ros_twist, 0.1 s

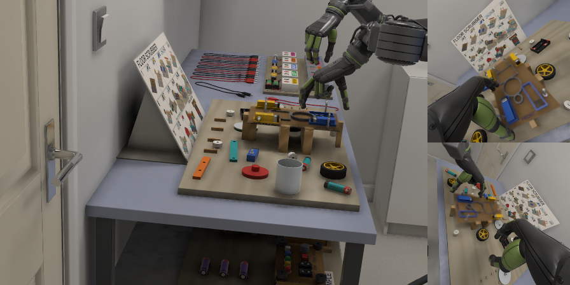R 453 -208 1043, 0 0 -100, 71 70 0, 37, tips 15 21 124, 24 73 125, 6 73 125, -10 40 66, -22 39 60. L 446 38 970, -1 -3 -100, -100 -3 1, 96, tips 15 12 123, 23 -106 124, 6 -104 125, -9 -40 66, -21 -39 59. Base. Camera 598 1779 1453, 8 -94 -34, -99 -10 6

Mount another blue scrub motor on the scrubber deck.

right_twist: {linear: {x: 0.000, y: 0.000, z: 0.000}, angular: {x: 0.00, y: 0.00, z: 0.00}}
right_gripper: {position: 0.037}
right_thumb: {thumb_x: 0.000, thumb_y: 0.000, thumb_z: 0.000}
right_index: {index_x: 0.000, index_y: 0.000, index_z: 0.000}
right_middle: {middle_x: 0.000, middle_y: 0.000, middle_z: 0.000}
right_ring: {ring_x: 0.000, ring_y: 0.000, ring_z: 0.000}
right_little: {little_x: 0.000, little_y: 0.000, little_z: 0.000}
left_twist: {linear: {x: 0.000, y: 0.000, z: 0.000}, angular: {x: 0.00, y: 0.00, z: 0.00}}
left_gripper: {position: 0.096}
left_thumb: {thumb_x: 0.000, thumb_y: 0.000, thumb_z: 0.000}
left_index: {index_x: 0.000, index_y: 0.000, index_z: 0.000}
left_middle: {middle_x: 0.000, middle_y: 0.000, middle_z: 0.000}
left_ring: {ring_x: 0.000, ring_y: 0.000, ring_z: 0.000}
left_little: {little_x: 0.000, little_y: 0.000, little_z: 0.000}
cmd_vel: {linear: {x: 0.000, y: 0.000}, angular: {z: 0.00}}
